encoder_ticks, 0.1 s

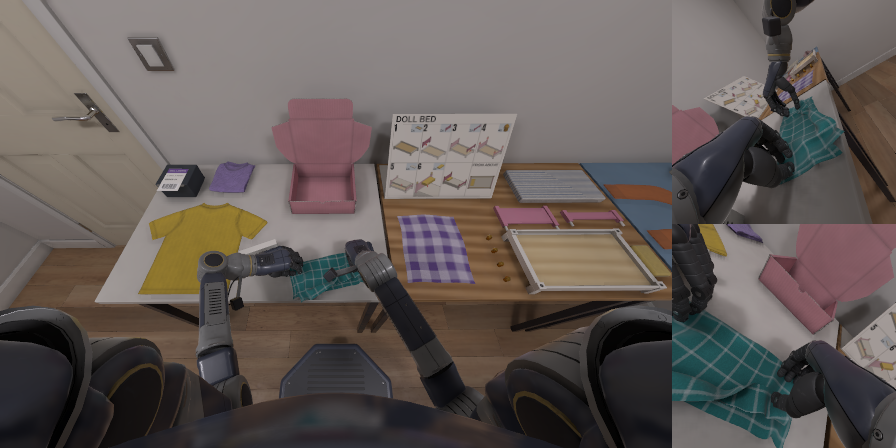R joints -19 -6 -9 100 -13 -57 19, 414 -52 798, 3 1 -100, 98 20 3, 23, tips 15 28 125, 21 66 125, 4 66 125, -13 66 122, -28 68 109. L joints 1 -1 20 84 62 -88 -97, 384 127 799, 14 -39 -91, -30 86 -42, 5, tips 15 -37 124, 21 -57 125, 4 -57 125, -12 -58 122, -28 -59 110. Torso joints 637. Base. Head 0 56. Camera 102 0 1486, 56 0 -83, 0 -100 0
1830,1985,1950,3181,1904,1399,2268,23,15,28,125,21,66,125,4,66,125,-13,66,122,-28,68,109,2055,2033,2280,3005,2755,1047,942,5,15,-37,124,21,-57,125,4,-57,125,-12,-58,122,-28,-59,110,637,0,0,2048,2048,2686

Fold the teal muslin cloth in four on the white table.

1831,1987,1951,3175,1904,1403,2268,22,15,29,124,21,66,125,4,66,125,-13,67,122,-28,68,109,2055,2034,2280,2998,2754,1050,937,14,13,-29,126,21,-57,125,4,-57,125,-12,-57,122,-28,-60,110,637,0,0,2048,2048,2686
